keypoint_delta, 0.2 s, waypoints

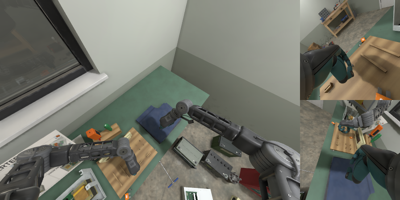R 112 684 201, 8 100 2, -92 8 -38, 4, tips 18 33 107, 18 61 108, 7 43 74, -10 40 66. L -107 791 -35, 1 100 0, -49 1 87, 0, tips 18 -38 106, 19 -52 108, 7 -45 65, -10 -42 57. Base. Head 11 59. Camera 827, 0 86 52, 100 0 0

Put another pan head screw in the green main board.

R500500500496500498504500502t500500500i500500499m500500500r500500500 L500499500500500501500500501t500496498i500503498m500500500r500500500 B500500500 E500500
